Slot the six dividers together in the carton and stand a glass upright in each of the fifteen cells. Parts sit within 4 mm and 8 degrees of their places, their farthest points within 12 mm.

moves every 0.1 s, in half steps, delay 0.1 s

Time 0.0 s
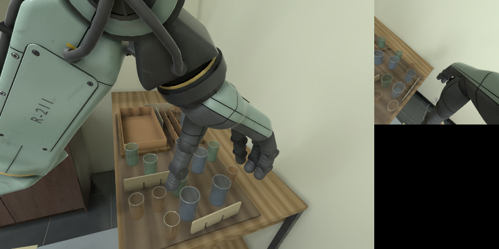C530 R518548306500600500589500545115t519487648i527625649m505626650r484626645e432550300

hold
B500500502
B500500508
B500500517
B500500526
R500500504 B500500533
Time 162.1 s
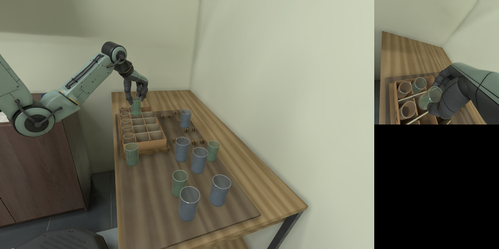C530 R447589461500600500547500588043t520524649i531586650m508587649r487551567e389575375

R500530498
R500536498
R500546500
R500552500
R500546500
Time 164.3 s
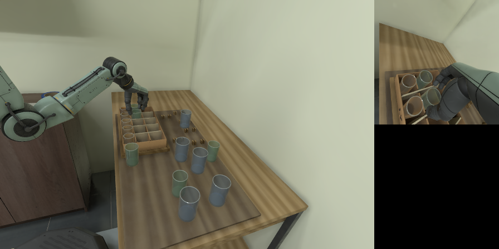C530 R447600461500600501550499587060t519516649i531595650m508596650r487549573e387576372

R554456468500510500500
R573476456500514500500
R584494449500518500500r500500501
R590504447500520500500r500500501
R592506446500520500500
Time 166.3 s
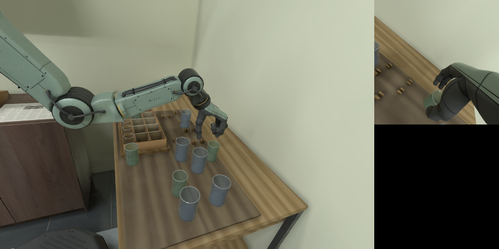C530 R537598407499600501592501540061t519516649i531596650m508596650r487548580e431558370

R519514488498504498500
R508510495
R502506500500502498500
hold
hold
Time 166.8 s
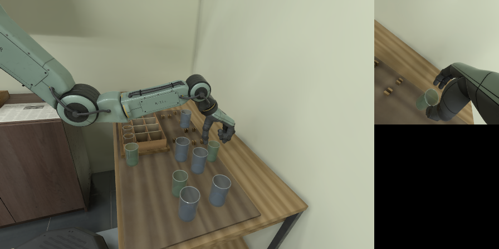C530 R541601405500600500593500537061t519516649i531596650m508596650r487548580e432558369

hold
R500514502t500504500i500496500m500497500
R500526502t500505500i500495500m500495500
R500526500t500505500i500495500
R500520500t500504500i500494500m500495500
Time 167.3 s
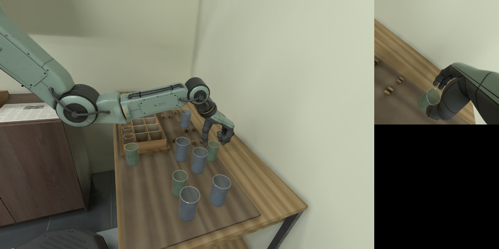C530 R541605405500600500593500537053t519520649i531592650m508592650r487548580e432558369

R500510500t500504500i500494500m500495500
Rt500504500i500494500m500495500
Rt500499500i499499500m500495500
Rt501503500i499498500m500499500
Rt501508499i499497499m500499499r500501497
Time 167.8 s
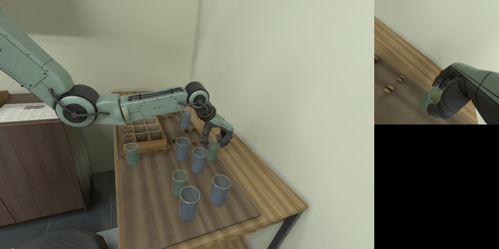C530 R541607405500600500593500537046t519521649i531586650m508586650r487548580e432558369

R498498500t501512498i500495499m500498499r500500496
R500490500m500497499
R498476500500498500500t500511498i500493499m500495499r500500497
R485458507500496500500i499493499r500500497
R465448515500492500500r500500497
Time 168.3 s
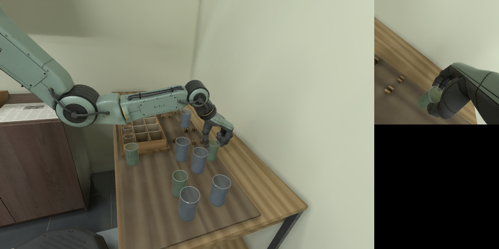C530 R541603405500600500593500537044t519524648i531586650m508587650r487549575e431558369

R440454527500486500500r500501497
R417466539500482500500r500501497
R403476546500478500500
R399482546500476502500t502511499r500501497
R399484546500476502500
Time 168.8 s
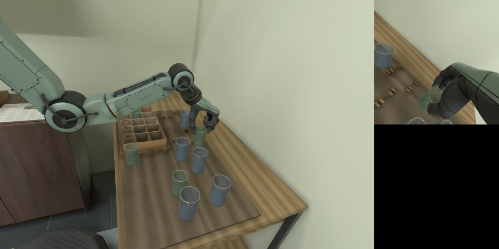C530 R521593414501600500586499551043t519524648i531585650m508587650r487550570e418566370

R399484546500476502500
R397484546500478504500r500502499
R398484548500478504500
R398484548500476502500
R399482546500476502500
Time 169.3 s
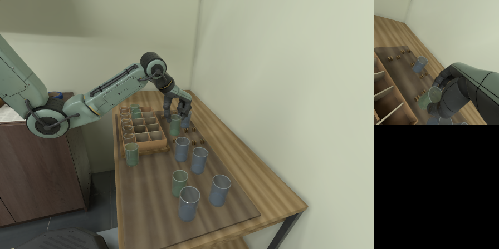C530 R493589427501600500573499568044t519523649i531585650m508587650r487552568e404572370

R399482546500476502500
R400484548500476502500
R399486546500476502500
R403488544500478502500
R417500539500482502500
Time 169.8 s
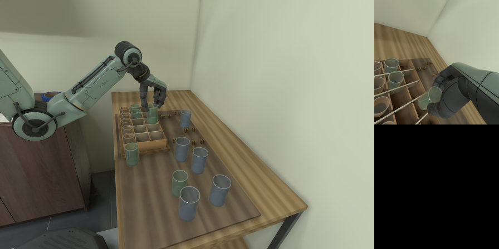C530 R466584439501600500556499583044t519523649i531585650m508587650r487552568e393575370

R434512531500484502500
R458520522500488502500
R479522512
R490518503500498502500
R496510500
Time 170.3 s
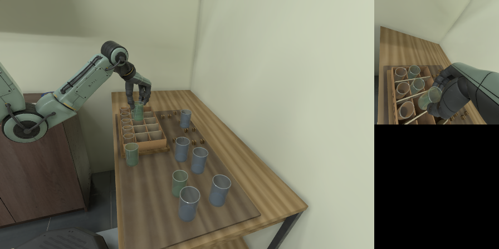C530 R453588445500600500548500588044t520523649i531585650m508587650r487552568e388576368

R500504500
R500502500t500511498
hold
R500500500
hold
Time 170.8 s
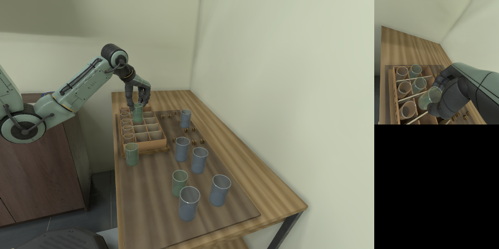C530 R453589445500600500547500588043t519524649i531585650m508587650r487552568e388576368

hold
R500508502
R500520502
R500530502
R500536500
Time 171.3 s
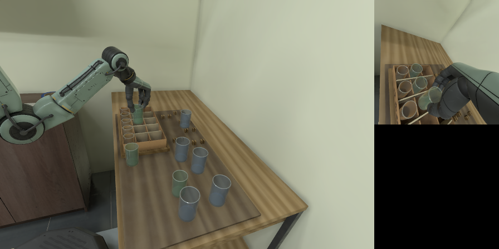C530 R453593446500600500547500588043t519524649i531585650m508587650r487552568e386577367

R500546500
R500552500
R498544500
R498530500
R500516500
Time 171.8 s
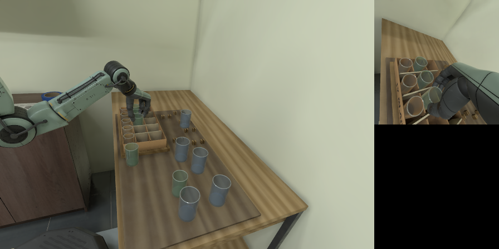C530 R453605446500600500547500588043t519524649i531585650m508587650r487552568e383577364

R500508498
hold
R500502500
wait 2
R500502500500502500500t501508499i500496499
Rt500503500i500498500m500499500
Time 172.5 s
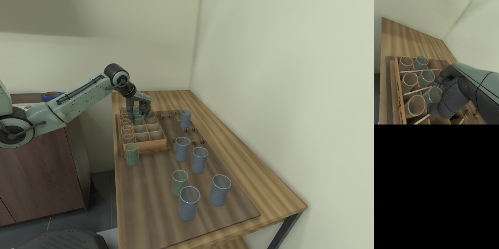C530 R453606446500600500548500588043t519523649i531585650m508587650r487552568e382577363

R500502500500502500500t500499500i500501500m500501500
R500502500500504500500
Ri500501500m500501500
R500500500500502500500t500499500i500501500m500501500
R500490500t500497500i500503500m500503500
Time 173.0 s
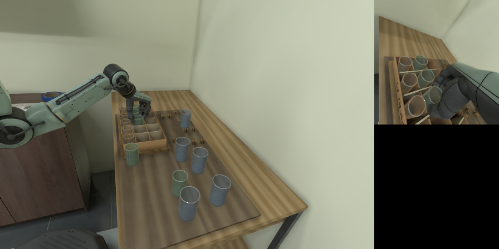C530 R453606446500600500550500587047t519522649i531587650m508588650r487552568e382577363

R500476500t501493500i500508500m500506500r500498503
R500454498t501494500i500508500m500506500r500497507
R501440490t501498500r500497508
R505446461500502500500r500499507
R508464429500504500500r500500505
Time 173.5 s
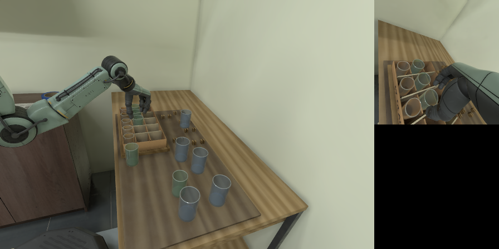C530 R453596444500600501550499586060t519516649i531595650m509595650r487549575e384577364

R510488405498504500500r500500503
R512506395498504502500
R513514391498504502500
R515516390498506500500
R513516393498506500500
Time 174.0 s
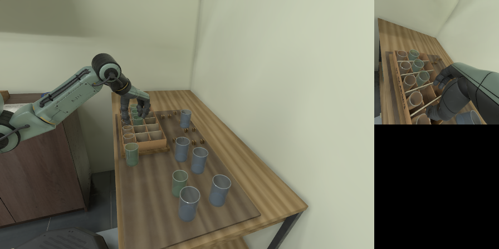C530 R457594417500600501554499584060t520516649i531596650m509595650r487549579e375578356

R512516397498504500500
R511518409498504500500
R508520425
R508518447498502500500
R505518467
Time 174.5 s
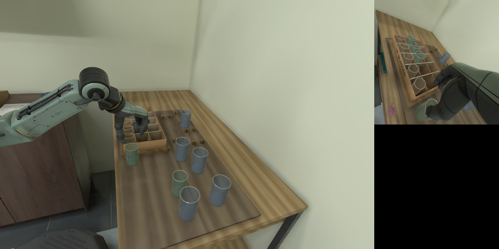C530 R459599393500600501557499582060t520516649i531596650m508595650r487549579e369578355

R503514484
R499508492
R500504498
hold
hold
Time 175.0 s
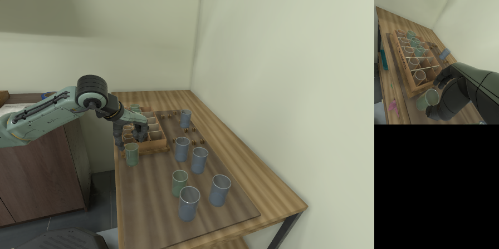C530 R460601390500600500557500582060t520516649i531596650m508595650r487549579e368578355

hold
R500512500t500504500i499496500m500496500
R500526500t500505500i499494500m500495500
R500526500t500505500m500495500
R500520500t500504500i500494500m500495500
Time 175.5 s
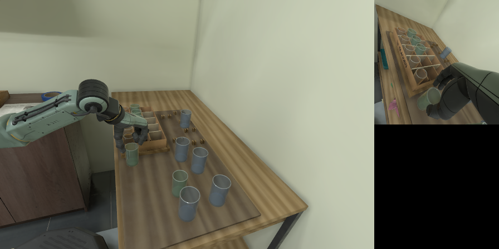C530 R460605390500600500557500582051t520521649i530590650m508591650r487549579e367578354

Rt500504500i500494500m500495500
Rt500504500i500494500m500495500
Rt500501500i500498500m500499500
Rt500505499i500498499m500498499r500500499
Rt500510498i500496498m500497498r500500496
Rt501511498i500495499m500496499
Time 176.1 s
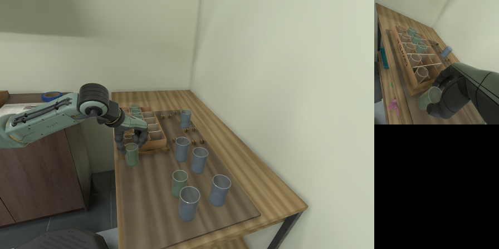C530 R460607390500600500557500582044t520523649i531586650m508587650r487549578e366578354

R500490500r500500496
R500476500i499494499m499494499r500500497
R500456500r500500497
R500436500t501510499r500501497
R500426506
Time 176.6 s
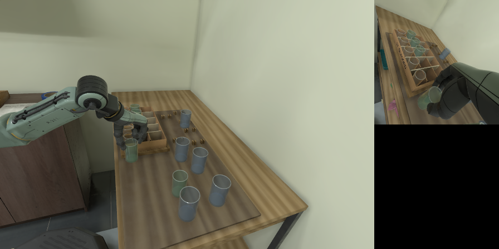C530 R460598390500600500557500582043t520523649i531585650m508587650r487549572e370578355

R499428518r500501497
R500440548500498500500
R498454576500494502500r500501497
R498468596500492502500
R499480606500492500500
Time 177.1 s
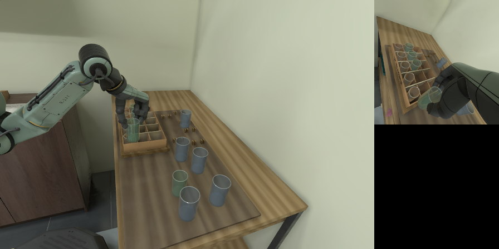C530 R460583405500600500554500584043t520523649i531585650m508586650r487551568e382578358

R496490605502492500500
R498496598502494500500
R499512580502496500500
R499528556502496500500
R500532528
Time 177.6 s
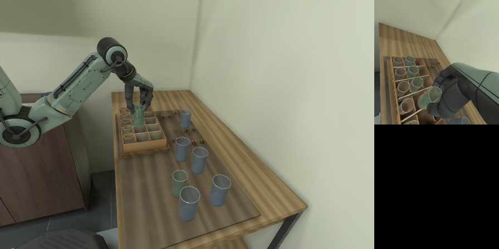C530 R459584429500600499550501587043t520523649i531585650m508586650r487551568e388577364

R501528508
R500520500
R500510498
R500504498
R500502500
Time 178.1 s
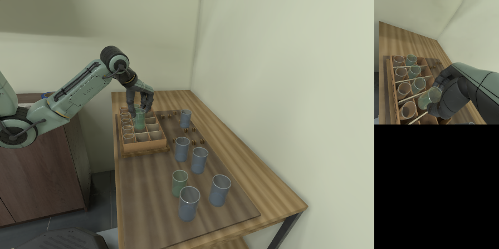C530 R459589430500600500550500587043t520523649i531585650m508586650r487551568e386577363

R500502500
hold
hold
hold
R500508500500500498500
R500518500t500511498r500501500
